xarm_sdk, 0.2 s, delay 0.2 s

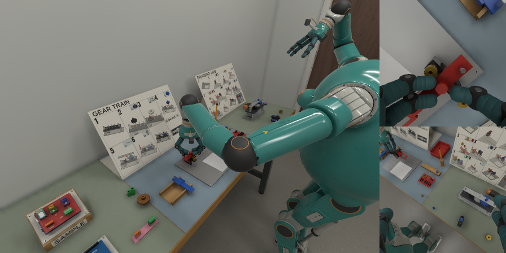R 287 -199 405, 45 44 -78, 61 -79 -9, 126, tips 0 -75 146, 12 74 147, -12 74 147. L 469 399 60, -1 0 -100, 74 68 -1, 14, tips 0 17 129, 12 -16 131, -12 -14 130. Base. Camera 31 897 589, 57 -64 -51, -76 -65 -2
right.set_servo_cartesian([287.1, -198.9, 405.5, -173.2, -38.4, 33.3])
right.set_gripper_position(850)
right.move_thumb(0.0, -74.9, 145.6)
right.move_index(11.5, 73.6, 146.7)
right.move_middle(-11.5, 73.6, 146.7)
left.set_servo_cartesian([469.5, 399.4, 60.1, -179.7, -0.2, 132.5])
left.set_gripper_position(95)
left.move_thumb(0.0, 16.7, 129.0)
left.move_index(11.5, -15.6, 130.7)
left.move_middle(-11.5, -13.5, 129.7)
base.move(0.0, 0.0, 0.0)

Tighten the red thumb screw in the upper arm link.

right.set_servo_cartesian([287.2, -198.7, 405.7, -173.2, -38.4, 33.3])
left.set_servo_cartesian([470.8, 401.8, 59.6, -179.6, -0.3, 158.3])
left.set_gripper_position(94)
left.move_thumb(0.0, 16.0, 129.4)
left.move_index(11.5, -15.8, 130.5)
left.move_middle(-11.5, -15.2, 130.3)
